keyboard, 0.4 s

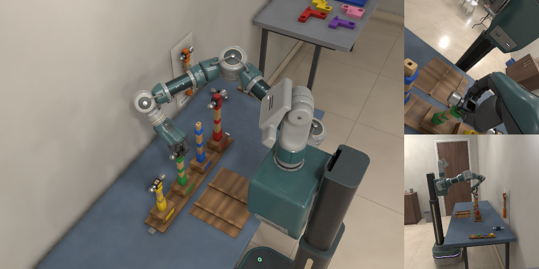R -127 1041 865, 2 100 -4, 84 -4 -54, 20, tips 16 27 124, 24 62 125, 7 62 125, -10 43 56, -22 42 51. Base. Camera 1304, -3 74 67, 100 4 0

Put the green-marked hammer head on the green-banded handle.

> f7 w1 i2 j1 x15
